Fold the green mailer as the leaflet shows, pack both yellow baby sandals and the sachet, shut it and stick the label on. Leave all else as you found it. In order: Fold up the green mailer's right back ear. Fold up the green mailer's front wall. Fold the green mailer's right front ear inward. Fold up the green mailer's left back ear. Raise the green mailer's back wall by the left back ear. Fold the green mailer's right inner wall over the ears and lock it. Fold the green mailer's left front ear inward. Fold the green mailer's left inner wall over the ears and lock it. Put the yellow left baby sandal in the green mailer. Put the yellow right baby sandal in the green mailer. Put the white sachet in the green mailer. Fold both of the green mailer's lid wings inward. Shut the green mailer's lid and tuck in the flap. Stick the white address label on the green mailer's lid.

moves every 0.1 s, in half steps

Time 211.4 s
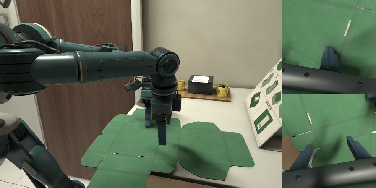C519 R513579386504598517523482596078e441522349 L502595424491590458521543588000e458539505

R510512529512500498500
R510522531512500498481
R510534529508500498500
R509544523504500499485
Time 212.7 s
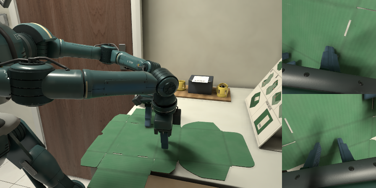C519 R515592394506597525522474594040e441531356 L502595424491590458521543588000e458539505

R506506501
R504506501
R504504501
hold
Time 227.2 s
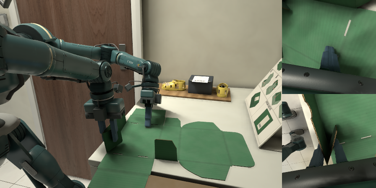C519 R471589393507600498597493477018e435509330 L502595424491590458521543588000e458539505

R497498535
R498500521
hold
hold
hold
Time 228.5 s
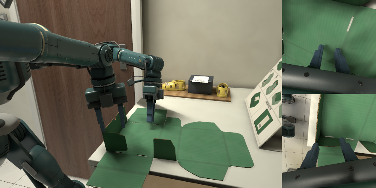C519 R475578390509600500597491522050e433504327 L505590426491593464522537590032e460536503

R530496518495412507500 L531486510516500497540
R530496518495410507500 L535492511516500497540
R530496518495410507500 L535494513518500496540
R528496519497410507500 L536494515517500494540
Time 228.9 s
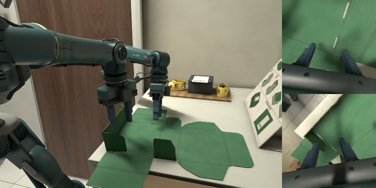C519 R482577394504600501565497576050e436508332 L512588428494596475522526594068e463533497

R526500517497416505500 L535492513517500494540
R524510516497426505500 L535494513518500496538
R518536509496450503500 L535494511518500496500
R509566506498472500500 L535494511516498497500
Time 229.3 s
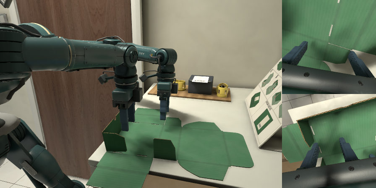C519 R486581397500600500526500597050e439513339 L519587431497599486523514596104e466530490

R502582502500488500500 L531498510514498497500
R502582500500496500500 L526504509514500497500
R502562500 L520526508511500496500
R500540500 L515548505
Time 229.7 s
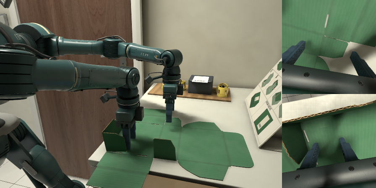C519 R486596397499600500522500597050e440522341 L524590432499600495523505597110e467529484

R498528500 L507552505504500499500
R500526500 L502542500
R500526500 L502524500
hold
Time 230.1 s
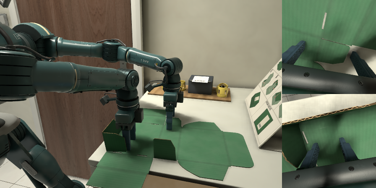C519 R486596397500600500523500597050e440523341 L525596432499600496523504597110e467532481

hold
L504506491498504500500
L505502483498506500500
L503502477
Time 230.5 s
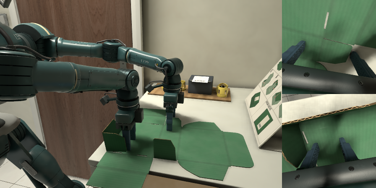C519 R486596397500600500523500597050e440523341 L525596430499600497525503597110e467532480

L500500482
L500498488
R500526500 L500494488
L500490488
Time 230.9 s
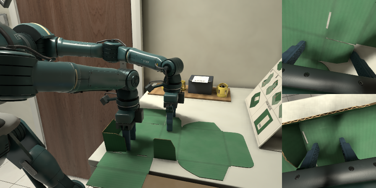C519 R486596397500600500523500597050e440523341 L525595430500600497525503597110e467532479

L500484488
L499472484
L498462480494502501500
L496458472490502502500
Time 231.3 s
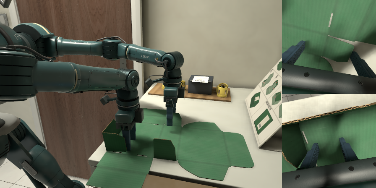C519 R486596397500600500523500597050e440523341 L525589428500600496525504597110e468529479

L494460469487500505495
L493466465487500505500
L492472463487502505487
L494478460486500503500
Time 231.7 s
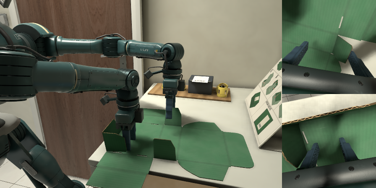C519 R486596397500600500523500597050e440523341 L523581422497599488525512596096e468527478

L494484462486500503481
L493492467487500505500
L494500471487500505477
L496512470487500505500
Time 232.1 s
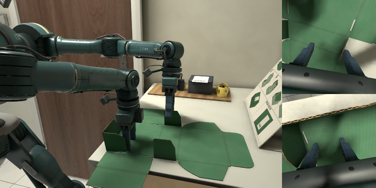C519 R486596397500600500523500597050e440523341 L521579415495598479525521594065e468527477

L496520468488500502481
L496534472492500502500
L497542476496500501484
L499552484
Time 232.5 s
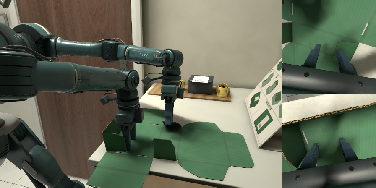C519 R486596397500600500523500597050e440523341 L520586409494596474525526593039e468531475

L500554492
L502538498
L502518500
L504504499
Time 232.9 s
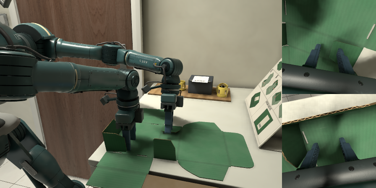C519 R486596397500600500523500597050e440523341 L519592409494596474525526593039e468534474

hold
hold
hold
hold
L504504499
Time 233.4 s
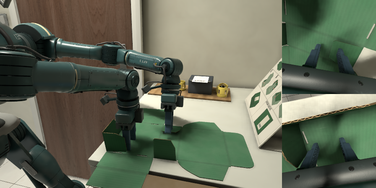C519 R486596397500600500523500597050e440523341 L519592409494596474525526593040e468534473

L506506501
hold
hold
hold
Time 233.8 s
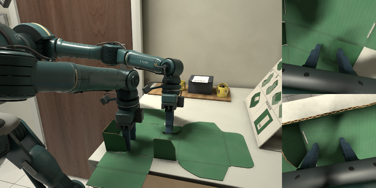C519 R486596397500600500523500597050e440523341 L520592409494596474525526593040e468535473

L504468509502500502537
L509436523506500501500
L519434545516500499497
L527462564526500499497
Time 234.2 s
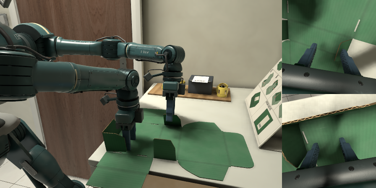C519 R486596397500600500523500597050e440523341 L522582415495598482525519595053e468529474

L535488573535500499497
L534510567535500501497
L526534538523502502497
L516544511510502500497
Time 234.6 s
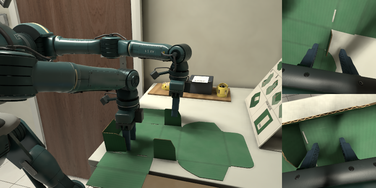C519 R486596397500600500523500597050e440523341 L528584426495600501525500597051e468526468

L508536498
L504516499500500500497
hold
L502502500500500500497
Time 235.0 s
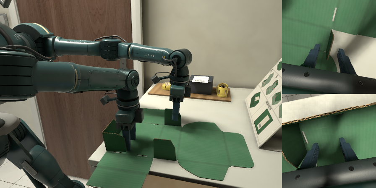C519 R486596397500600500523500597050e440523341 L528587426495600501525500597040e468528466

hold
L504504499500500500497
hold
L502504500500500502497
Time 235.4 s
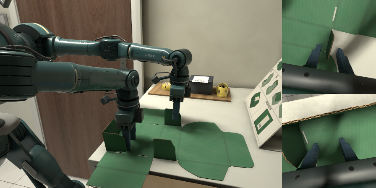C519 R486596397500600500523500597050e440523341 L528587426495600501525500597034e468528466

hold
L502502500500500500497
hold
L504502499500498500497
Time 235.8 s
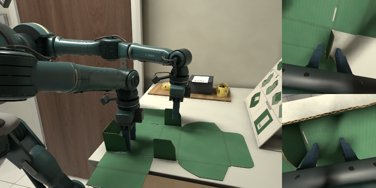C519 R486596397500600500523500597050e440523341 L528587426495600502525500597028e468528466

L504504499
L502504500500500502497
hold
L502504500500500500497
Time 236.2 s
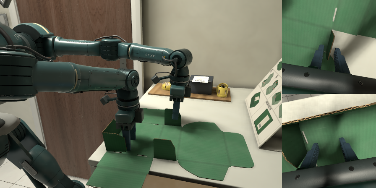C519 R486596397500600500523500597050e440523341 L528587426495600502525500597022e468528465

L504504499500500500500
L504504501500500500497
hold
L502502500500500500497
